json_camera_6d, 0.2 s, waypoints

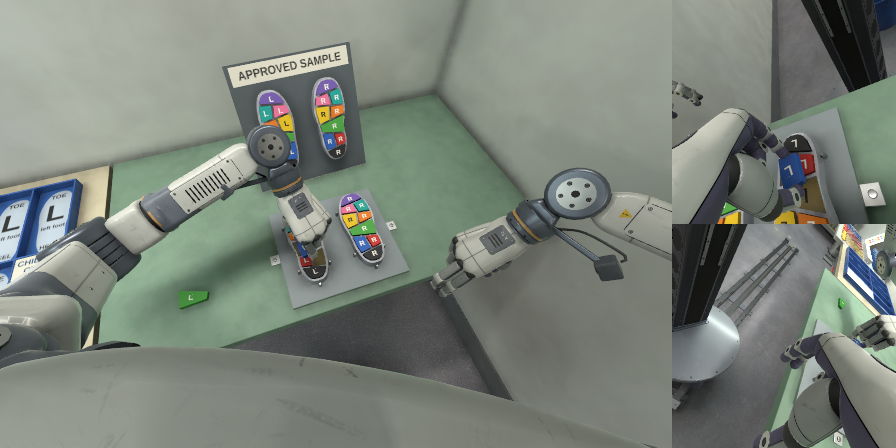R 239 104 549, -1 54 84, -94 28 -19, 86, tips 15 -4 124, 24 98 126, 6 98 126, -10 40 66, -22 39 60. L -65 48 625, 0 54 84, -61 -67 43, 20, tips 15 -22 124, 15 -70 125, 7 -45 62, -10 -42 56, -22 -42 51. Base. Head 10 57. Camera 625, 0 -54 -84
{"right": {"position": [0.239, 0.104, 0.549], "rotation": [0.333, 0.795, -0.507, -0.943, 0.277, -0.186], "gripper": 0.086, "thumb": [0.015, -0.004, 0.124], "index": [0.024, 0.098, 0.126], "middle": [0.006, 0.098, 0.126], "ring": [-0.010, 0.040, 0.066], "little": [-0.022, 0.039, 0.060]}, "left": {"position": [-0.065, 0.048, 0.625], "rotation": [-0.796, 0.511, -0.324, -0.605, -0.670, 0.430], "gripper": 0.020, "thumb": [0.015, -0.022, 0.124], "index": [0.015, -0.070, 0.125], "middle": [0.007, -0.045, 0.062], "ring": [-0.010, -0.042, 0.056], "little": [-0.022, -0.042, 0.051]}, "base": [0.000, 0.000, 0.000], "head": [0.172, 1.001]}

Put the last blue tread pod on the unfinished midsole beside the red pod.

{"right": {"position": [0.239, 0.104, 0.549], "rotation": [0.333, 0.795, -0.507, -0.943, 0.276, -0.186], "gripper": 0.087, "thumb": [0.015, -0.004, 0.124], "index": [0.024, 0.098, 0.126], "middle": [0.006, 0.098, 0.125], "ring": [-0.010, 0.041, 0.066], "little": [-0.021, 0.039, 0.059]}, "left": {"position": [-0.041, 0.056, 0.629], "rotation": [-0.919, 0.334, -0.210, -0.395, -0.773, 0.496], "gripper": 0.005, "thumb": [0.016, -0.035, 0.121], "index": [0.016, -0.058, 0.122], "middle": [0.007, -0.044, 0.063], "ring": [-0.010, -0.042, 0.056], "little": [-0.022, -0.042, 0.051]}, "base": [0.000, 0.000, 0.000], "head": [0.172, 1.001]}
